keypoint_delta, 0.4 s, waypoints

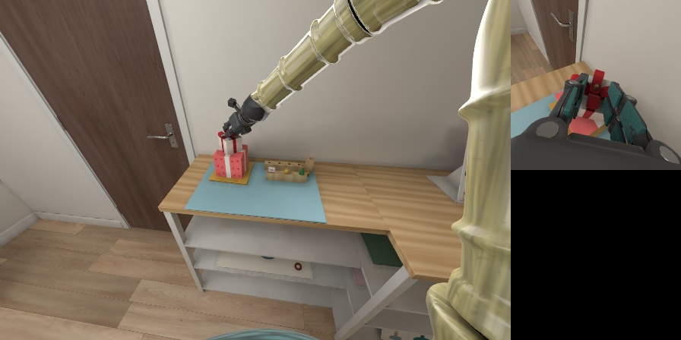R -101 293 711, -46 59 66, 82 -1 57, 37. Camera 544, 0 58 81, 100 0 0

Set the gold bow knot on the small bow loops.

R504467500504503500505503499
